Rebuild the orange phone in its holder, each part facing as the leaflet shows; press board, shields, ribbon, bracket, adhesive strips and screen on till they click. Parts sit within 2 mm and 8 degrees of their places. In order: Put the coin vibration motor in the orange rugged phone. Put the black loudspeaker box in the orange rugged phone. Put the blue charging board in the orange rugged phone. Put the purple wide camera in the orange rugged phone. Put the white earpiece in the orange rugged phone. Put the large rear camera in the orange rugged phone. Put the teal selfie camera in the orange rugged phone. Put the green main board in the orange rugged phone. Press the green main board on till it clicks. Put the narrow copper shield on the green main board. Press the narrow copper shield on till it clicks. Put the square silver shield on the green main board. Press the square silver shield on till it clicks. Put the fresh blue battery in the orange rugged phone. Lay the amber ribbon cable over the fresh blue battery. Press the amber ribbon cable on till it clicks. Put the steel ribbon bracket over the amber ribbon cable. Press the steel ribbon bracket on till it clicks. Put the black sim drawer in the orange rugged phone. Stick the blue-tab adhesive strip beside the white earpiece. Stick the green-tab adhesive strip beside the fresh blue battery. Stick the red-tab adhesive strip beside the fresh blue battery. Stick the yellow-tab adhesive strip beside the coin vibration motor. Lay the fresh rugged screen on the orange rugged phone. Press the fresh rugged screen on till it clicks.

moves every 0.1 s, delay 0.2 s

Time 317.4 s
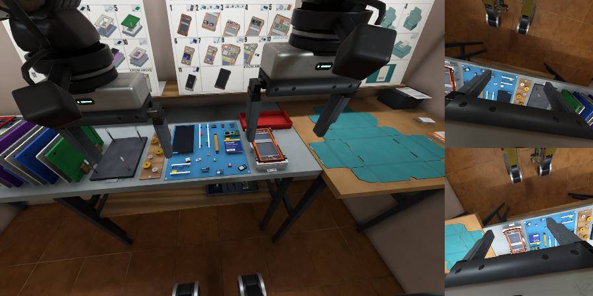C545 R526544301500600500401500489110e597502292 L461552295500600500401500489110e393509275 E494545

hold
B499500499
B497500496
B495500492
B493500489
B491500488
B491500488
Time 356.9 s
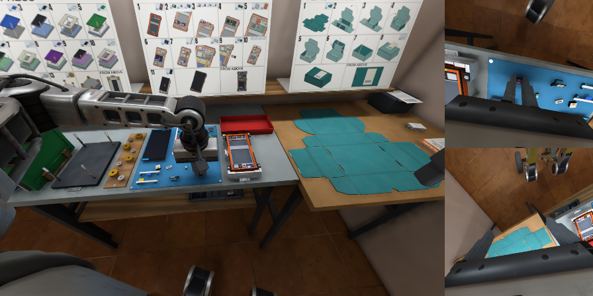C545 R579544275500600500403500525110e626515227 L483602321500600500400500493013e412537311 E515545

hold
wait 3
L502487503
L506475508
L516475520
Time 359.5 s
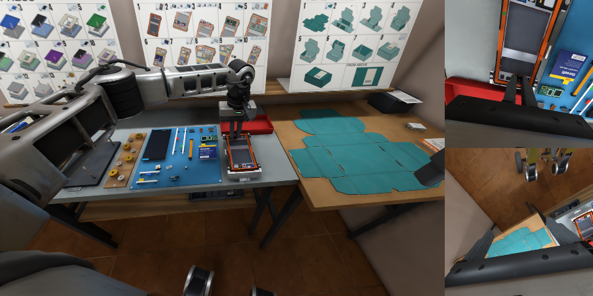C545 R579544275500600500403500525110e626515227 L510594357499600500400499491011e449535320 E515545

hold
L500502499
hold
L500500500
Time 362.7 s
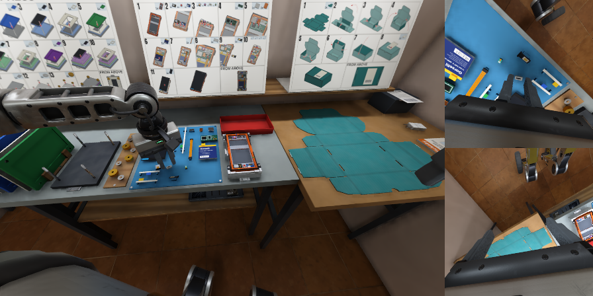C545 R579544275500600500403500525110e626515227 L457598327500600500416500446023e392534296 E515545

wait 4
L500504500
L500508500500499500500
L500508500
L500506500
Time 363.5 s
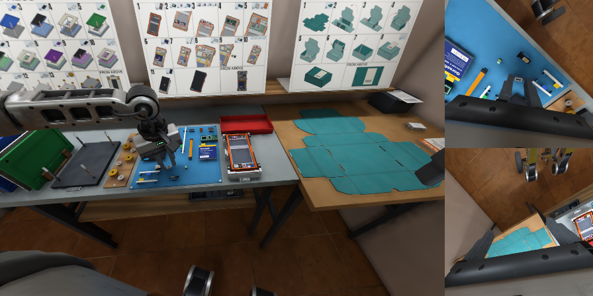C545 R579544275500600500403500525110e626515227 L457599327500600500416500446023e392535296 E515545

L500504500
L500502500
hold
hold
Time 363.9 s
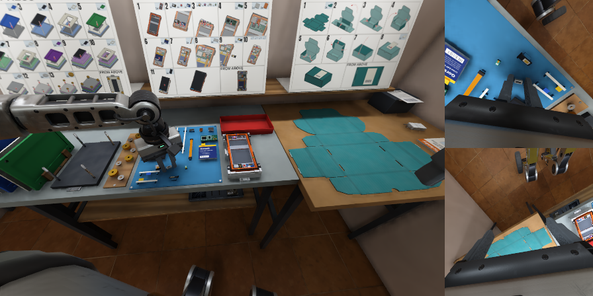C545 R579544275500600500403500525110e626515227 L457602327500600500416500445023e392536296 E515545

hold
L500500500500500500497
hold
L500500500500500500497
hold
L500500500500500500497
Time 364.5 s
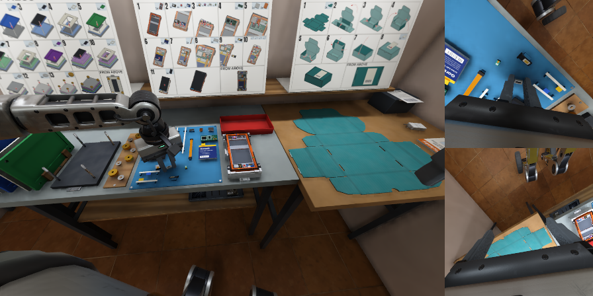C545 R579544275500600500403500525110e626515227 L457602327500600500416500445020e392536296 E515545

hold
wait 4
L503488501500501501500
L508476504500503501500e505488507
L521474510500506501500e519490518
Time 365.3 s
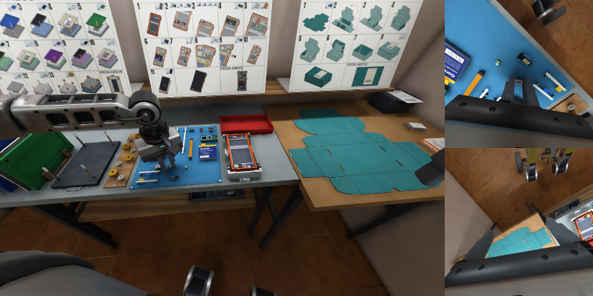C545 R579544275500600500403500525110e626515227 L457601327500600500416500446017e392536296 E515545

L534480517499508502500e530493528
L542490522499510502500
L545496524500512502500
L545499523500512502500
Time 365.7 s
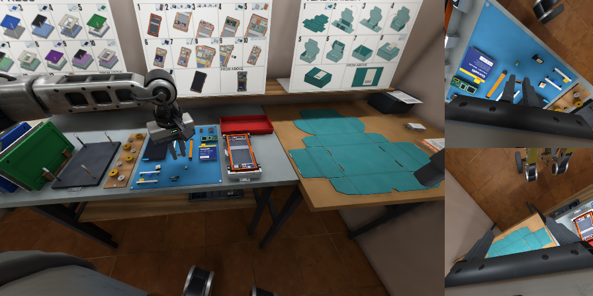C545 R579544275500600500403500525110e627515227 L468592333498600499411498454017e400532304 E515545

L545500524500512502500
L546500524500512502500
L546500524500512503500
L545500524500511502500
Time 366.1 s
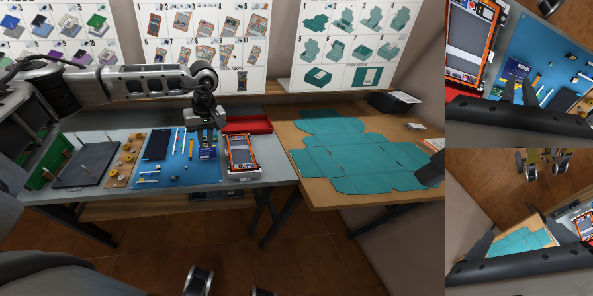C545 R579544275500600500403500525110e626515227 L488591343494600499404494472017e421532316 E515545

L543500523500510501500
L538501520501508501500
L531503517501505501500
L520506512
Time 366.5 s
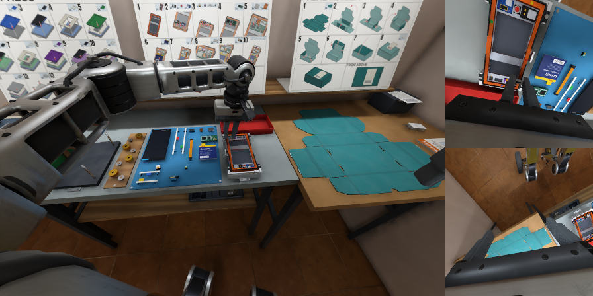C545 R579544275500600500403500525110e626515227 L507591353491600499401491487017e446532320 E515545

L510509506501501500500
L503507503
hold
hold
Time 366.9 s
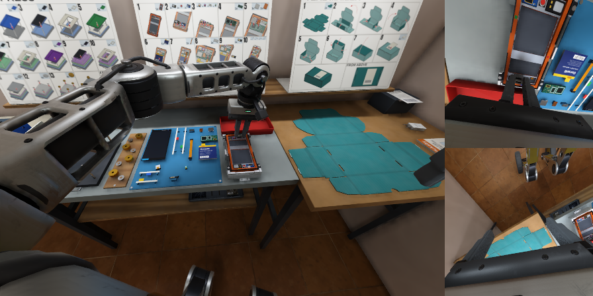C545 R579544275500600500403500525110e626515227 L515594357490599500401490491017e459534319 E515545

hold
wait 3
L500502500
L500504500
L500504500
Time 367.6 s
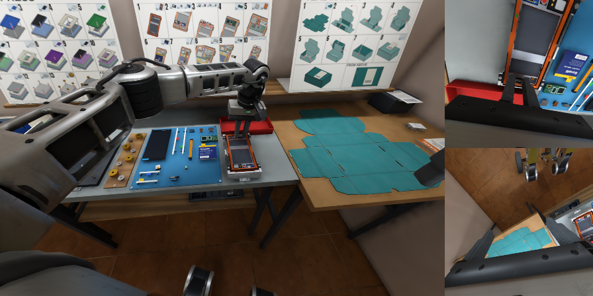C545 R579544275500600500403500525110e626515227 L515594357490600500401490491017e459534319 E515545

L500503500
hold
hold
hold
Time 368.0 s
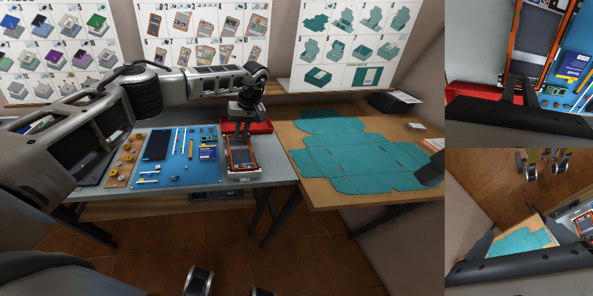C545 R579544275500600500403500525110e626515227 L515596357490600500401490491017e459535319 E515545

L500500500500500500503
hold
hold
hold
hold
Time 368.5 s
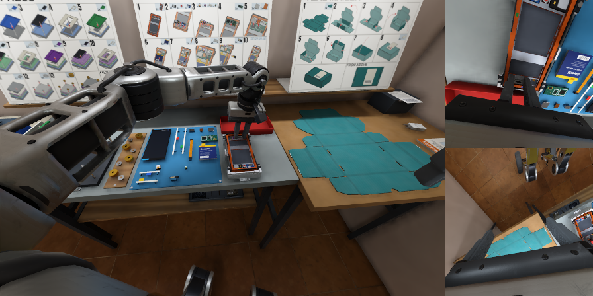C545 R579544275500600500403500525110e626515227 L515596357490600500401490491020e460535319 E515545

hold
L491490496
L481482492500499500500
L467487486500497499500
L456496481500496498500
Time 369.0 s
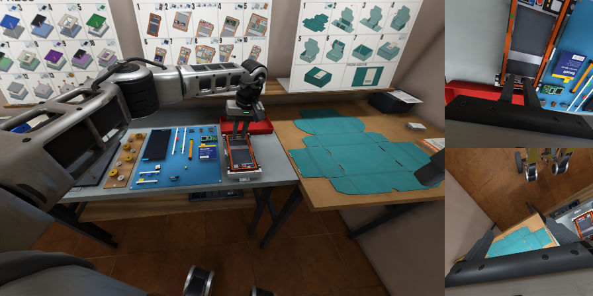C545 R579544275500600500403500525110e626515226 L512593356490600501401490491020e457534320 E515545

L450499479500495498500
L449500478499494498500
L450500477499494498500
L450501478499494497500
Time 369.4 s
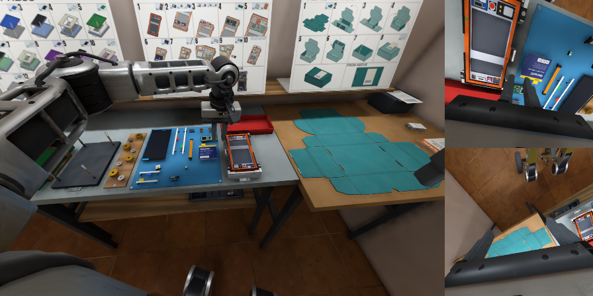C545 R579544275500600500403500525110e627515226 L493590348493600501401493484020e434532319 E515545

L449501478500494497500
L449501478500495498500e448497471
L450501478499495498500
L451502479499495498500
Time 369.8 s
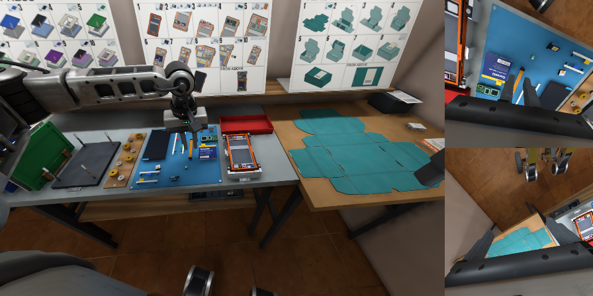C545 R579544275500600500403500525110e627515226 L471591338497600501403497476020e409532310 E515545

L457508481499496499500
L467513486499497499500
L480516492
L491515496
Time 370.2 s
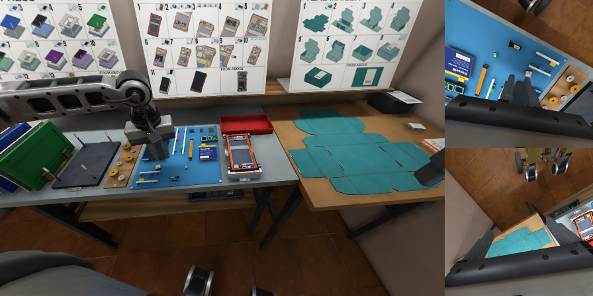C545 R579544275500600500403500525110e627515227 L451593329500600500405500469020e390532294 E515545

L497509499
hold
L500500500
hold
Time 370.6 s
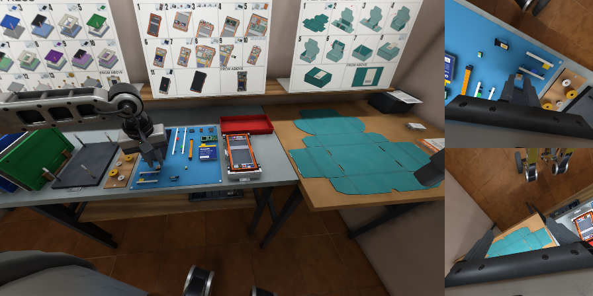C545 R579544275500600500403500525110e626515226 L447598328500600500405500468020e386534289 E515545

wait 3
L500504500500499500500
L500508500500498500500
L500508500
L500506500
L500504500
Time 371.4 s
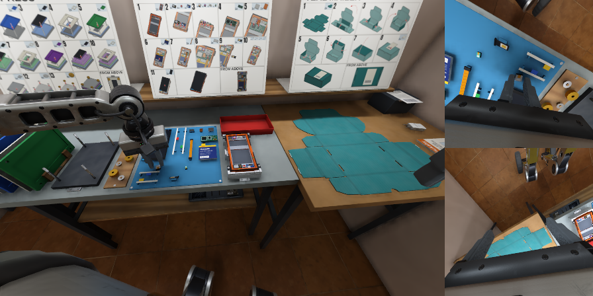C545 R579544275500600500403500525110e627515227 L447600328500600500406500467020e387534290 E515545

L500503500
hold
hold
hold
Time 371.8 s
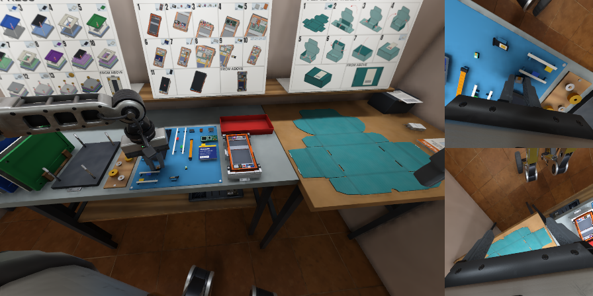C545 R579544275500600500403500525110e627515227 L447602328500600500406500467020e387535290 E515545

L500500500500500500497
hold
L500500500500500500497
hold
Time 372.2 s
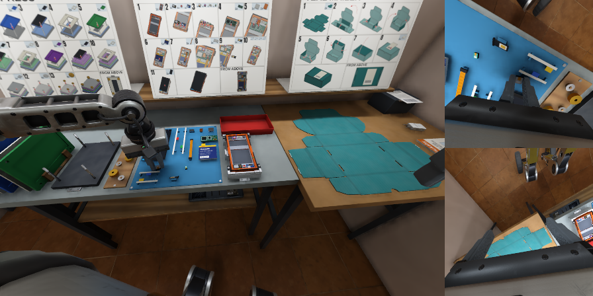C545 R579544275500600500403500525110e627515227 L447602328500600500406500467017e387535290 E515545

L500500500500500500497
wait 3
L503487501
L508476504500501500500
L521475510500503501500
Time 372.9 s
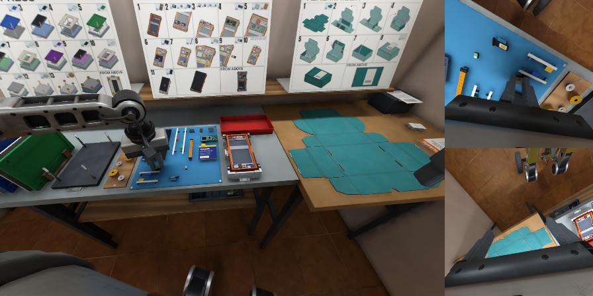C545 R579544275500600500403500525110e627515227 L447601327500600499406500467015e387535290 E515545

L534481517499505502500
L542490521499505502500e538494538
L545497522499505502500
L546499522499506502500
